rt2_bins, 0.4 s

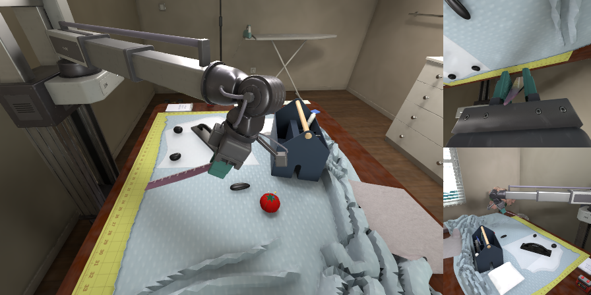R 601 -582 957, -41 7 -91, -16 -99 0, 23. Base. Camera 587 -919 1257, 5 81 -59, 100 -7 -1

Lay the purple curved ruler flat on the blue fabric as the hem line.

0 128 128 96 128 128 128 254 128 128 128
